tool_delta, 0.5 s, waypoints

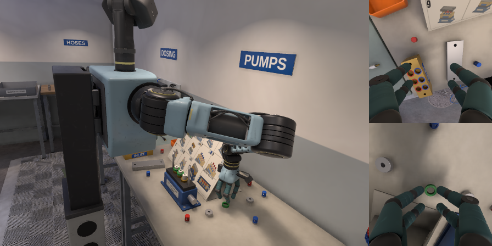R 200 561 764, 0 100 0, -65 0 -76, 22, tips 19 -19 132, 19 19 131, -19 19 131, -19 -19 131. L -151 464 1137, 0 100 -1, 18 -1 -98, 70, tips 19 43 131, 19 -43 131, -19 -42 131, -19 43 131. Base. Camera 1410, 2 32 95, 100 -5 0

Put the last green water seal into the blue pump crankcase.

R500500500500500500501t500500500i500500500m500500500r500500500 L421456552501499462501t500500500i500500501m500500500r500500500 B500500500
